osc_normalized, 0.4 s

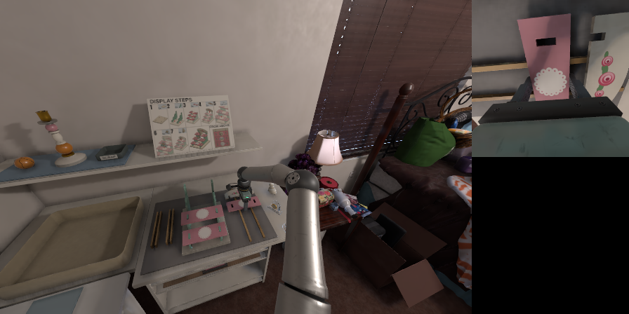R 649 -107 25, 0 0 -100, 100 -2 0, 69. Camera 19 125 743, 83 -24 -51, -28 -96 0

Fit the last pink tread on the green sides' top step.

[-0.052, 0.092, 0.398, 0.013, -0.004, 0.000, -0.07]
